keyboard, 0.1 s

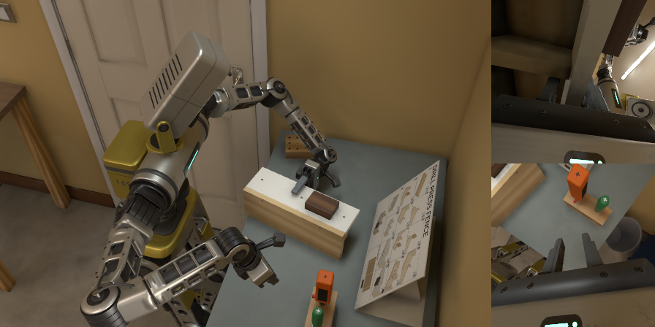R -2 1131 696, 37 91 20, 47 0 -88, 31. L 91 1324 1103, -56 0 -83, 1 -100 0, 40. Base. Camera 1445, -4 73 69, 100 5 0

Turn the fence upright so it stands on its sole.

L> a3 s4
